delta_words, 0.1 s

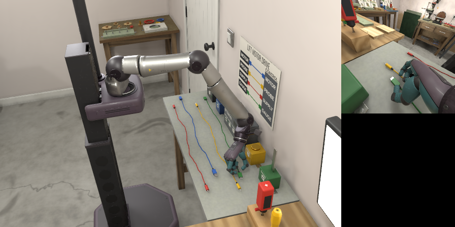R 236 1026 1007, 23 90 -38, -86 0 -52, 16, tips 17 25 106, 17 69 108, 6 43 74, -10 40 66, -21 39 60. Base. Camera 1044, -4 56 83, 100 7 0

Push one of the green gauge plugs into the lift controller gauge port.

R right 1 down 1 near 1 tipaway 0 close 1t500500500i500500500m501500500r500500499l501500500
